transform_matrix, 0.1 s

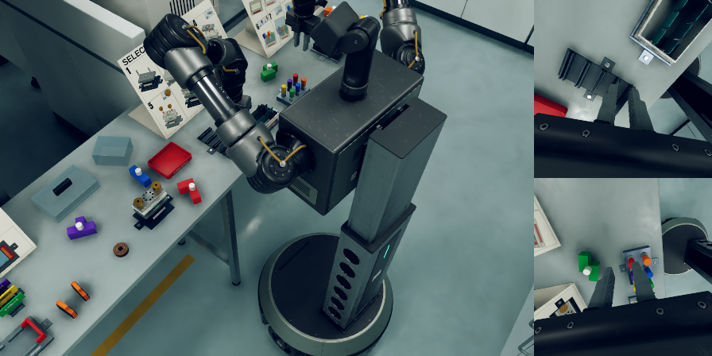R 470 -295 167, 0 1 -100, -99 -13 0, 27. L 420 77 88, 0 0 -100, -89 -45 0, 18. Base. Camera -418 762 1251, 42 -42 -80, -71 -71 0
right matrix: 0.132 -0.991 0.003 0.470 -0.991 -0.132 0.007 -0.295 -0.006 -0.004 -1.000 0.167; gripper: 0.027
left matrix: 0.446 -0.895 0.005 0.420 -0.895 -0.446 -0.004 0.077 0.006 -0.002 -1.000 0.088; gripper: 0.018
base: 0.000 0.000 0.000

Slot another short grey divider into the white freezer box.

right matrix: 0.132 -0.991 0.003 0.470 -0.991 -0.132 0.006 -0.294 -0.005 -0.004 -1.000 0.167
left matrix: 0.174 -0.985 0.003 0.419 -0.985 -0.174 -0.005 0.109 0.006 -0.002 -1.000 0.085
